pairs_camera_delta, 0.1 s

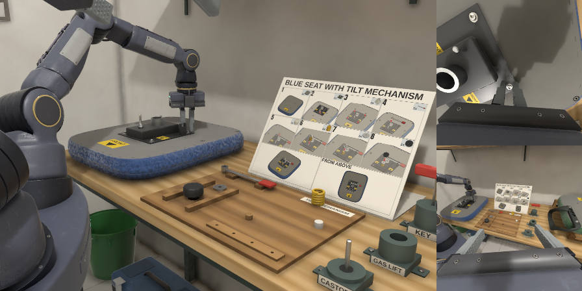R -61 -127 354, 43 17 89, 89 8 -45, 110. L -103 -59 1316, -1 96 27, 96 -7 28, 14. Base. Camera 391, 0 -96 -28

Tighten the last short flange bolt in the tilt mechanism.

R: position x=+0 y=+0 z=+0 rotation rx=+0.0 ry=+0.0 rz=+0.0 | L: position x=-2 y=+0 z=-1 rotation rx=+0.2 ry=-18.6 rz=-5.5 grip=-14
